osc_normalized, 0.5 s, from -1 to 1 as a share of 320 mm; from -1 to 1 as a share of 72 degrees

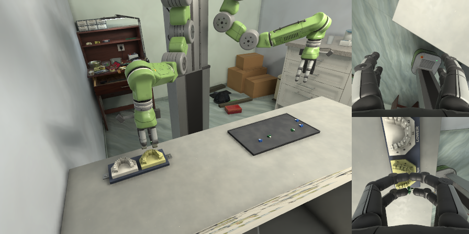R 312 -530 72, 0 -6 -100, -96 29 -2, 0, tips 18 -8 130, 18 5 130, -18 13 130, -18 -13 130. L 399 380 122, 0 0 -100, 23 -97 0, 126, tips 18 74 147, 18 -74 147, -18 -74 147, -18 74 147. Base. Camera 843 -742 504, -73 47 -50, 57 81 -7

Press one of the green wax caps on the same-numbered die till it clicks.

[-0.015, -0.031, -0.029, 0.004, 0.005, 0.013, 1.00, 0.000, 0.000, 0.000, 0.000, 0.000, 0.000, 0.000, 0.000, 0.000, 0.000, 0.000, 0.000, 0.000, 0.000, 0.000, 0.000, 0.000, 0.000, -1.00, 0.000, 0.000, 0.000, 0.000, 0.000, 0.000, 0.000, 0.000, 0.000, 0.000, 0.000, 0.000, 0.000, 0.000, 0.000]
